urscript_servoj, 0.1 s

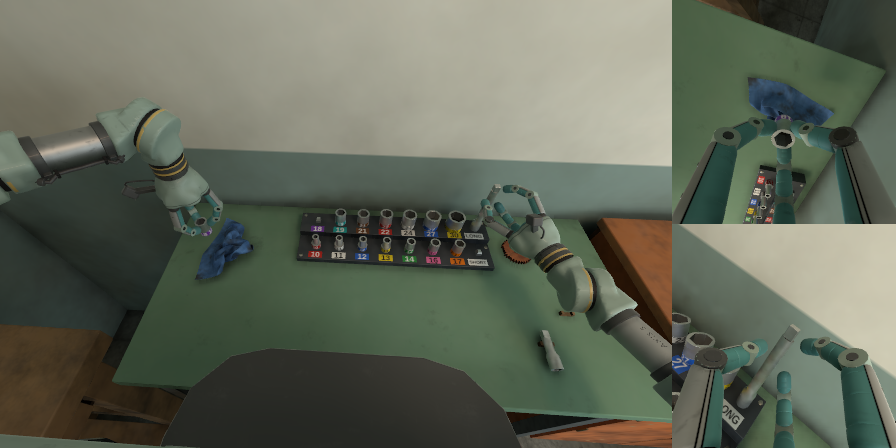R joints 12 52 -29 94 -135 -9 -80, 600 -334 144, 93 37 -2, 37 -93 3, 43, tips 0 -30 147, 26 15 147, -25 15 146. L joints 84 53 -95 94 -124 97 60, 512 330 127, 0 0 -100, 68 73 0, 19, tips 0 17 145, 15 -9 146, -16 -9 145. Torso joints 475. Base. Camera 103 5 645, 63 4 -77, 6 -100 0
servoj([0.2096, 0.9091, -0.5106, 1.6326, -2.3637, -0.1619, -1.3956]) # right
rq_move(177) # right
set_thumb([0.000, -0.030, 0.147]) # right
set_index([0.026, 0.015, 0.147]) # right
set_middle([-0.025, 0.015, 0.146]) # right
servoj([1.4659, 0.9243, -1.6521, 1.6476, -2.1650, 1.6876, 1.0405]) # left
rq_move(220) # left
set_thumb([0.000, 0.017, 0.145]) # left
set_index([0.015, -0.009, 0.146]) # left
set_middle([-0.016, -0.009, 0.145]) # left
set_torso([0.475])
set_base([0.000, 0.000, 0.0000])

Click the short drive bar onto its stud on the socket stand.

servoj([0.0376, 1.0301, -0.3335, 1.8529, -2.3910, 0.1708, -1.4612]) # right
set_middle([-0.026, 0.015, 0.147]) # right
servoj([1.4665, 0.9255, -1.6519, 1.6499, -2.1654, 1.6881, 1.0415]) # left
rq_move(248) # left
set_thumb([-0.002, -0.005, 0.133]) # left
set_index([-0.010, 0.005, 0.129]) # left
set_middle([0.013, 0.010, 0.122]) # left
set_base([0.000, 0.000, 0.0004])
